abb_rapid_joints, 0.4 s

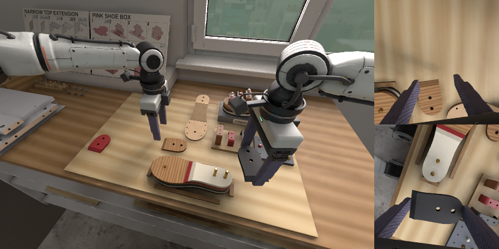R joints 100 33 -93 109 -81 90 -25, 409 -110 119, 0 0 -100, 98 19 0, 105. L joints 104 32 -112 85 103 -77 -40, 524 186 67, 0 1 -100, 100 3 0, 70. Torso joints 268. Base. Camera 150 15 480, 70 13 -70, 19 -98 0
T_ROB_R: MoveAbsJ [99.9,33.5,-93.2,109.4,-81.4,89.5,-25.1], vmax, fine, tool0;
T_ROB_R: g_MoveTo 104.7;
T_ROB_L: MoveAbsJ [103.7,32.4,-112.0,84.8,102.9,-77.0,-39.8], vmax, fine, tool0;
T_ROB_L: g_MoveTo 70.2;
Set_torso [268.2];
Set_base [0.0,0.0,0.0];

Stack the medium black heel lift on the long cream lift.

T_ROB_R: MoveAbsJ [100.2,31.2,-93.4,109.2,-80.9,88.7,-5.1], vmax, fine, tool0;
T_ROB_R: g_MoveTo 94.8;
